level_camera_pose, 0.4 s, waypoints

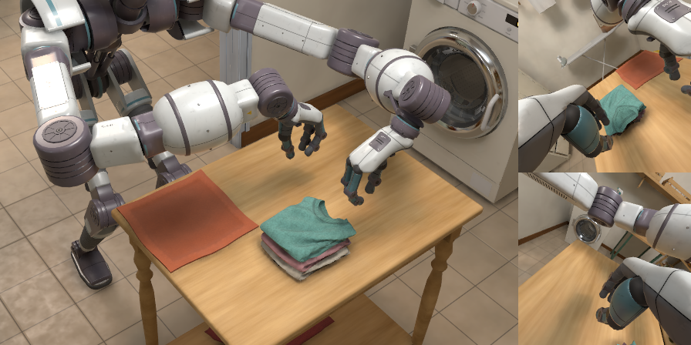R 130 1144 1382, -2 100 -1, 82 2 57, 22, tips 21 37 153, 30 79 155, 6 80 154. L 269 1124 1216, 0 100 0, 82 0 57, 22, tips 21 -37 153, 30 -79 154, 6 -79 154. Base. Camera 2073, 2 66 75, 100 -3 0
R532786595498600499582502557022t500500500i500500500m500500500 L567781554500600500582500557022t500500500i500500500m500500500 B500500500

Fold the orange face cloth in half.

R532785596499600499582502557022t500501500 L566780554500600500582500557022m499499500 B440452512
